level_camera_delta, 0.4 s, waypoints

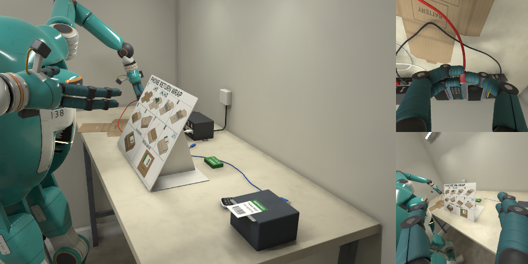R -221 136 672, 40 9 91, 87 27 -41, 126, tips 0 -75 146, 12 74 147, -12 74 147. L -258 396 1605, 25 97 8, -31 0 95, 3, tips 0 13 130, 12 -4 130, -12 -10 130. Base. Camera 497, 0 32 95, 100 -1 0

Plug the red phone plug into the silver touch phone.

R500500499 L532548547498490510497t500493496i500505497m500505497
